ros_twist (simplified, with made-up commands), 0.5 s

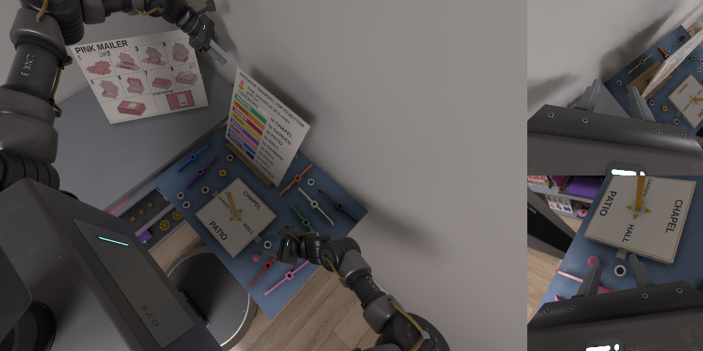R 372 -71 71, -36 59 -72, 85 53 0, 50. L 677 476 315, 41 -49 -77, -76 -65 0, 50. Base. Camera 267 -131 961, 28 26 -92, 72 -69 2

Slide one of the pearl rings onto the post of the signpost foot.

right_twist: {linear: {x: 0.001, y: 0.004, z: -0.014}, angular: {x: 0.02, y: 0.02, z: -0.03}}
right_gripper: {position: 0.047}
left_twist: {linear: {x: 0.000, y: 0.000, z: 0.000}, angular: {x: 0.00, y: 0.00, z: 0.00}}
left_gripper: {position: 0.050}
cmd_vel: {linear: {x: 0.000, y: 0.000}, angular: {z: 0.000}}
